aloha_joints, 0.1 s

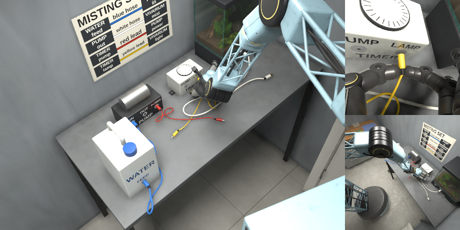R joints 11 84 16 82 14 -40 37, 937 -23 39, 78 -12 -62, 17 -91 38, 3, tips 0 -15 158, 30 95 176, 0 11 159, -30 96 176. Torso joints 782. Camera -18 392 1106, 61 -17 -78, -36 -93 -8
[0.193, 1.467, 0.278, 1.440, 0.250, -0.694, 0.645, 0.02, 0.000, -0.015, 0.158, 0.030, 0.095, 0.176, 0.000, 0.011, 0.159, -0.030, 0.096, 0.176, 0.782]

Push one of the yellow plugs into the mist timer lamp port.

[0.189, 1.474, 0.278, 1.424, 0.253, -0.688, 0.643, 0.00, 0.000, 0.000, 0.148, 0.030, 0.095, 0.176, 0.000, -0.011, 0.145, -0.030, 0.096, 0.176, 0.782]
